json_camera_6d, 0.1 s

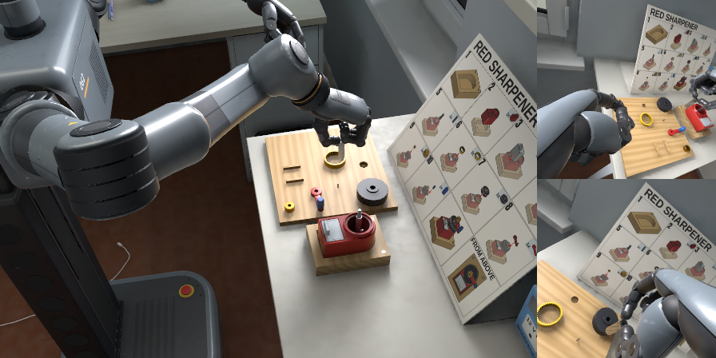R 135 -64 976, 7 70 71, 99 -13 3, 0, tips 17 33 108, 25 55 109, 6 44 68, -13 42 60. L 9 -261 1134, -14 98 -14, -96 -17 -23, 0, tips 35 -77 94, 29 -110 121, 6 -40 65, -13 -37 60. Base. Camera 1690, -7 -70 -71
{"right": {"position": [0.135, -0.064, 0.976], "rotation": [-0.113, -0.705, 0.700, 0.991, -0.130, 0.029], "gripper": 0.000, "thumb": [0.017, 0.033, 0.108], "index": [0.025, 0.055, 0.109], "middle": [0.006, 0.044, 0.068], "ring": [-0.013, 0.042, 0.060]}, "left": {"position": [0.009, -0.261, 1.134], "rotation": [0.251, -0.105, -0.962, -0.958, -0.166, -0.232], "gripper": 0.000, "thumb": [0.035, -0.077, 0.094], "index": [0.029, -0.110, 0.121], "middle": [0.006, -0.040, 0.065], "ring": [-0.013, -0.037, 0.060]}, "base": [0.000, 0.000, 0.000]}

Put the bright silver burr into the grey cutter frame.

{"right": {"position": [0.145, -0.030, 0.930], "rotation": [-0.148, -0.700, 0.698, 0.986, -0.155, 0.054], "gripper": 0.000, "thumb": [0.019, 0.044, 0.103], "index": [0.024, 0.045, 0.103], "middle": [0.006, 0.044, 0.067], "ring": [-0.013, 0.042, 0.058]}, "left": {"position": [0.009, -0.260, 1.133], "rotation": [0.251, -0.103, -0.962, -0.959, -0.165, -0.232], "gripper": 0.000, "thumb": [0.035, -0.077, 0.094], "index": [0.029, -0.109, 0.121], "middle": [0.006, -0.040, 0.065], "ring": [-0.013, -0.037, 0.060]}, "base": [0.000, 0.000, 0.000]}
